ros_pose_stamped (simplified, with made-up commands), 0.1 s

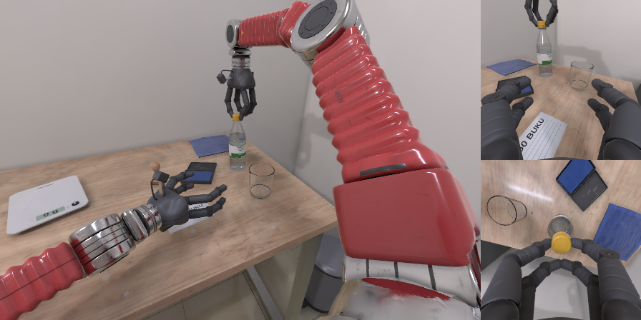R 549 -588 219, 0 0 -100, 99 -12 0, 25, tips 18 -19 146, 18 21 147, -18 5 142, -18 -5 142. L 449 -322 101, 11 -98 -14, -99 -12 0, 95, tips 18 56 147, 18 -55 147, -18 -55 147, -18 55 147. Camera 117 -71 405, 56 -67 -48, -77 -64 0
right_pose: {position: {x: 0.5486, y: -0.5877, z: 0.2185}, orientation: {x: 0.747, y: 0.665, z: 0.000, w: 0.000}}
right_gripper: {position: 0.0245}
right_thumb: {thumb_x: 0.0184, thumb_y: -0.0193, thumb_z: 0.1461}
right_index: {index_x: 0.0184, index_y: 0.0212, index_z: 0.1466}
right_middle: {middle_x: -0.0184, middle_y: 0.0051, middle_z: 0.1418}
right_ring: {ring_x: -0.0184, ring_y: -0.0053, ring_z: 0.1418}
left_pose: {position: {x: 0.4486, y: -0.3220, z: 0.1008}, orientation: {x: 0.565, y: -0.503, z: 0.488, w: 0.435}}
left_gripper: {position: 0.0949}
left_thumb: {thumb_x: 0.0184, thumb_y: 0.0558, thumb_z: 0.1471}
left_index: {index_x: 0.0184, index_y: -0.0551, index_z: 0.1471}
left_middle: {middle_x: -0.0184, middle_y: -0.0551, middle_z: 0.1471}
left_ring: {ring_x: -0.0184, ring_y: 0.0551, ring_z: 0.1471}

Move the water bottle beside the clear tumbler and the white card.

right_pose: {position: {x: 0.5422, y: -0.5744, z: 0.2320}, orientation: {x: 0.726, y: 0.687, z: 0.000, w: 0.000}}
right_gripper: {position: 0.0099}
right_thumb: {thumb_x: 0.0184, thumb_y: 0.0047, thumb_z: 0.1354}
right_index: {index_x: 0.0184, index_y: -0.0126, index_z: 0.1295}
right_middle: {middle_x: -0.0184, middle_y: -0.0134, middle_z: 0.1316}
right_ring: {ring_x: -0.0184, ring_y: 0.0132, ring_z: 0.1316}
left_pose: {position: {x: 0.4478, y: -0.3214, z: 0.1015}, orientation: {x: 0.565, y: -0.503, z: 0.489, w: 0.435}}
left_gripper: {position: 0.0952}
left_thumb: {thumb_x: 0.0184, thumb_y: 0.0554, thumb_z: 0.1473}
left_index: {index_x: 0.0184, index_y: -0.0563, index_z: 0.1467}
left_middle: {middle_x: -0.0184, middle_y: -0.0563, middle_z: 0.1467}
left_ring: {ring_x: -0.0184, ring_y: 0.0563, ring_z: 0.1467}
